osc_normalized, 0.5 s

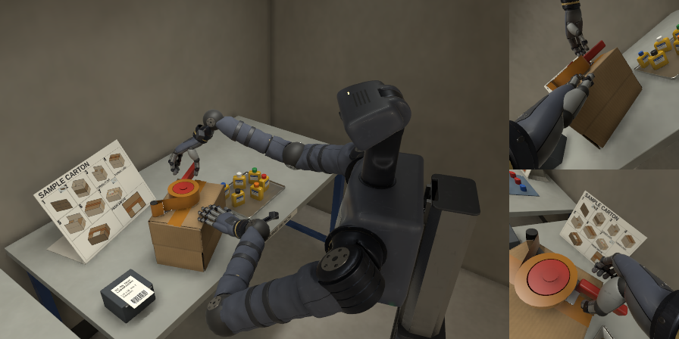R 713 -313 257, -3 20 -98, 99 17 0, 61, tips 15 9 124, 21 85 125, 4 85 125, -13 85 122, -28 87 109. L 513 -169 135, 39 -20 -90, -80 40 -44, 31, tips 56 -104 74, 27 -145 93, 4 -154 101, -18 -146 96, -40 -123 85. Base. Camera 44 827 1088, 28 -79 -54, -95 -32 -2

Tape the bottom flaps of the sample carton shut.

[0.006, 0.000, -0.148, 0.000, 0.000, 0.000, -0.26, 0.000, 0.000, 0.000, 0.000, 0.000, 0.000, 0.000, 0.000, 0.000, 0.000, 0.000, 0.000, 0.000, 0.000, 0.000, 0.000, 0.000, 0.000, 0.000, 0.000, 0.000, 0.44, 0.000, 0.000, 0.000, 0.002, -0.005, 0.004, 0.006, 0.010, 0.013, 0.000, 0.000, 0.000, 0.000, 0.000, 0.000, 0.000, 0.000, 0.000]
